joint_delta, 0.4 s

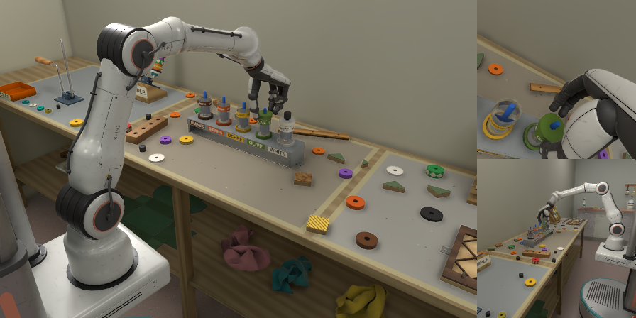R joints -6 19 85 -22 45 5, 755 73 958, 0 0 -100, 100 -8 0, 59, tips 21 26 176, 33 106 178, 9 106 178, -14 58 89, -31 56 81. Torso joints 375. Base. Camera -250 -747 1518, 63 59 -50, 69 -73 1

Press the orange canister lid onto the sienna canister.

R500499497499504498501t500499500i500502500m500502500r500499504l501499503 B500500500
